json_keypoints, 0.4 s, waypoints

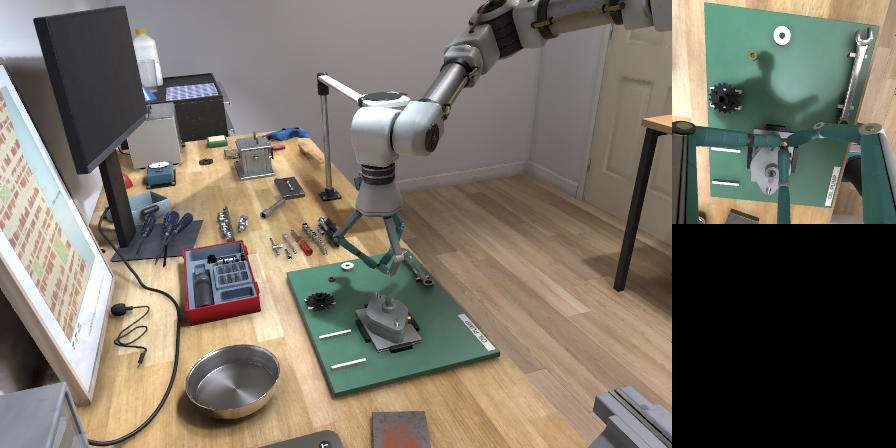R 507 -416 77, 0 0 -100, -90 43 0, 9, tips 0 -11 166, 9 5 167, -9 5 167. Base. Camera 834 381 605, -26 -86 -43, -95 32 -5
{"arm": {"points": [507.1, -416.0, 196.7, 520.4, -422.5, 76.7, 494.2, -409.8, 76.6], "thumb": [0.0, -11.3, 166.2], "index": [9.4, 5.3, 166.8], "middle": [-9.4, 5.1, 166.8]}, "base": [0.0, 0.0, 0.000]}

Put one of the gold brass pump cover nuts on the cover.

{"arm": {"points": [525.3, -309.5, 195.6, 535.3, -310.3, 75.6, 515.6, -307.0, 75.6], "thumb": [0.0, -8.4, 164.6], "index": [4.9, 3.5, 164.4], "middle": [-5.8, 2.6, 164.5]}, "base": [0.1, 0.0, 0.000]}
